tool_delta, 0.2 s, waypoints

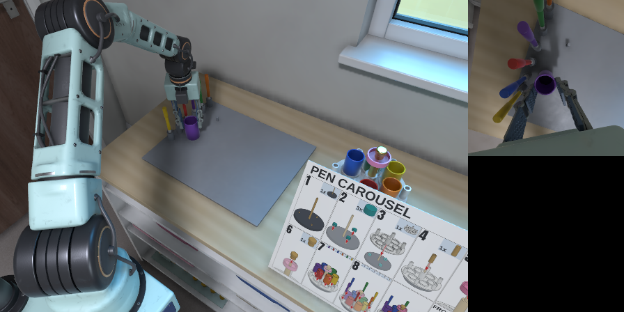R -169 741 822, 1 100 9, 100 -1 1, 46. Base. Camera 822, -3 74 67, 100 4 0

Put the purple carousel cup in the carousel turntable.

R500503479500500502496
